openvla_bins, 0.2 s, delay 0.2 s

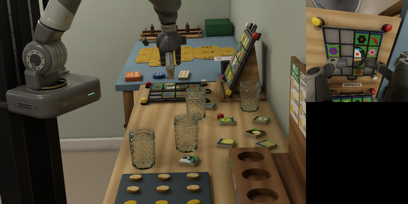R 70 -105 1974, 6 93 37, 3 -37 93, 48, tips 0 -37 158, 30 122 160, 0 35 160, -30 124 157. Base. Camera 563, -6 -95 -30

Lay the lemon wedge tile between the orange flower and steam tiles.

143 125 93 126 122 126 82 128 128 128 128 128 128 128 128 128 128 128 128 128 128 128
